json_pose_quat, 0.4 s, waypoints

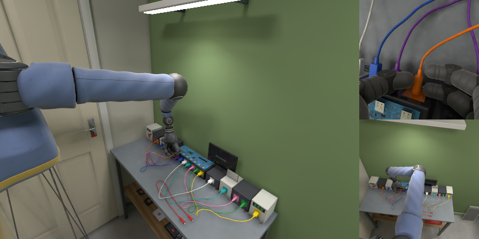R 815 -149 42, -9 -26 -96, 2 97 -26, 13, tips 0 -19 159, 15 17 160, -15 17 160. Base. Camera 36 -882 814, 69 60 -41, 66 -75 1
{"arm": {"position": [0.815, -0.149, 0.042], "rotation": [0.045, -0.014, -0.990, 0.130], "gripper": 0.013, "thumb": [0.000, -0.019, 0.159], "index": [0.015, 0.017, 0.160], "middle": [-0.015, 0.017, 0.160]}, "base": [0.000, 0.000, 0.000]}

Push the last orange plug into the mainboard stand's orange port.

{"arm": {"position": [0.812, -0.146, 0.052], "rotation": [0.051, -0.017, -0.990, 0.132], "gripper": 0.016, "index": [0.015, 0.019, 0.160], "middle": [-0.015, 0.020, 0.160]}}
